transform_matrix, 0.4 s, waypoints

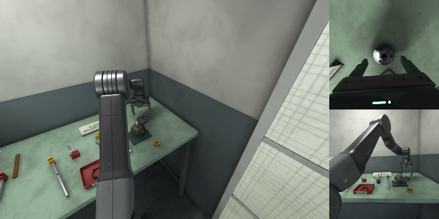R 646 -323 909, 0 0 -100, -55 -83 0, 96. Base. Camera -92 -48 1470, 70 -44 -56, -53 -85 0
matrix: 0.833 -0.553 -0.004 0.646 -0.553 -0.833 0.001 -0.323 -0.004 0.001 -1.000 0.909; gripper: 0.096
base: 0.000 0.000 0.000

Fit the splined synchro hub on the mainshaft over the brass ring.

matrix: 0.833 -0.553 -0.003 0.644 -0.553 -0.833 0.001 -0.323 -0.003 0.001 -1.000 0.864
